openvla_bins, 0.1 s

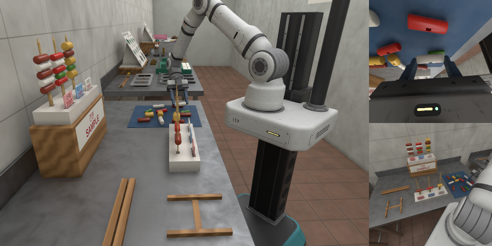R -22 -107 1264, 17 95 -26, 96 -10 27, 61. Base. Camera 451, 1 -92 -39

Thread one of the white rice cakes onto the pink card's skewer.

125 124 113 127 120 124 123 128 128 128
